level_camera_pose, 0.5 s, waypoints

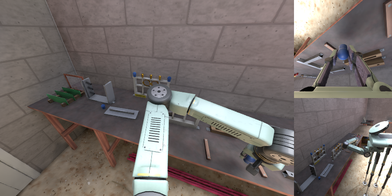R 457 462 205, 40 88 27, -56 0 83, 30. Base. Head 4 35. Camera 559, 0 57 82, 100 0 0
R614616301540588527444500583030 B500500500 E500500

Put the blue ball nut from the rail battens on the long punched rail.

R596589337534588535428501569000
